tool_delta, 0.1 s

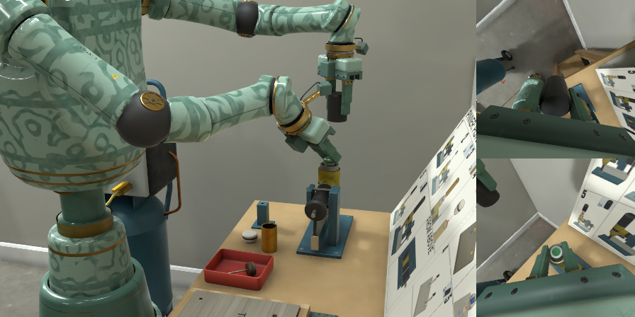R 184 371 1142, 58 71 39, 56 -1 -83, 24. L 231 309 1320, -1 100 0, 47 1 -88, 46. Base. Camera 1337, -1 31 95, 100 3 0

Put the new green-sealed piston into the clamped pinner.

R498499502500500500490 L500500500500500500490 B500500500
